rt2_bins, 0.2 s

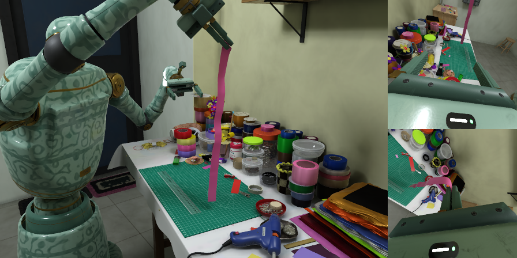R 727 -81 1231, 58 42 -70, 67 24 70, 2. L 450 325 1007, 66 -70 -29, -73 -68 -2, 110. Camera 942 -846 1252, -35 89 -29, 93 37 0

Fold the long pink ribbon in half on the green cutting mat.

0 128 128 128 128 128 128 255 128 128 128 128 128 128 0
